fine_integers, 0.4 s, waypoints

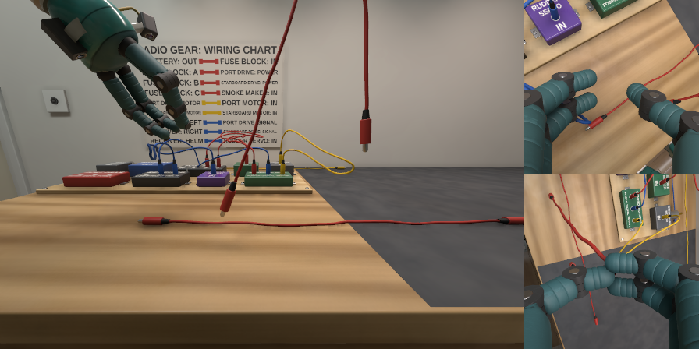R 414 -78 321, 37 20 -91, 93 -12 35, 0, tips 0 -7 129, 12 3 130, -12 3 131. L 459 133 142, 33 -47 -82, -58 -78 21, 26, tips 0 22 145, 12 -21 146, -12 -21 146. Base. Head 0 13. Camera 190 0 124, 98 0 -22, 0 -100 0
41415,-7777,32135,21844,20102,6262,0,0,-655,12908,1152,300,13002,-1152,347,13059,45893,13254,14249,25747,-7644,6615,2613,0,2238,14541,1152,-2100,14646,-1151,-2070,14639,0,0,0,3,2190

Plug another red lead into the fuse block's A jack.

50594,-2799,31798,21824,20086,6312,0,0,-267,12624,1152,90,12869,-1151,-69,12843,45903,12880,13874,25740,-7643,6613,2618,0,2242,14537,1152,-2110,14641,-1151,-2080,14634,2,-2,-1,-2,2188
